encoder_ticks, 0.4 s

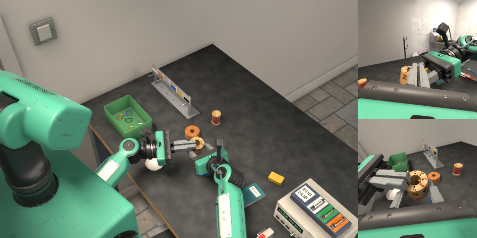R joints 28 12 -44 85 -103 38 -52, 620 102 128, 31 90 -31, 94 -33 0, 49. L joints -2 -6 4 103 79 -49 90, 595 98 168, 72 -69 6, -67 -72 -20, 4. Torso joints 794. Camera -70 -477 1210, 50 48 -72, 68 -74 -2
2369,2190,1546,3012,871,2484,1461,49,2025,1977,2095,3225,2948,1489,3070,4,794

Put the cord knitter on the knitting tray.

2369,2191,1546,3015,870,2485,1464,39,2025,1978,2092,3233,2933,1490,3088,0,794
